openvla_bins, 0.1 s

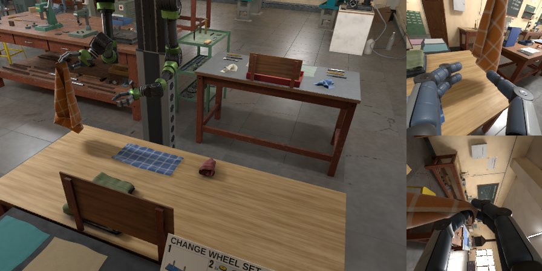R -702 -366 1569, -77 30 -56, 4 -85 -52, 0, tips 0 -3 145, 12 3 148, -12 4 147. L -488 -193 1777, -78 45 -44, -62 -43 65, 44, tips 0 31 145, 12 -30 146, -12 -30 147. Base. Camera 1832, 3 -85 -53

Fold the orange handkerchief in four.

129 128 128 128 131 130 1 128 128 128 128 128 128 128 128 128 122 131 126 126 126 127 70 128 123 126 128 132 127 128 131 126 128 128 128
